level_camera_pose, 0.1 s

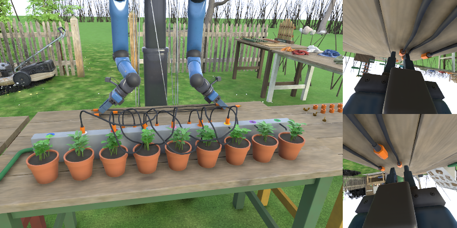R -349 479 1135, -73 67 -14, 19 0 -98, 24. L 305 492 1246, 73 67 12, -17 1 99, 24. Base. Camera 518, 1 40 91, 100 -2 0
R413620534427567486519500402024 L576623562573567512483501599024 B500500500

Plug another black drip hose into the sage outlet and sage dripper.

R409622533 L576623560573567512483501599024
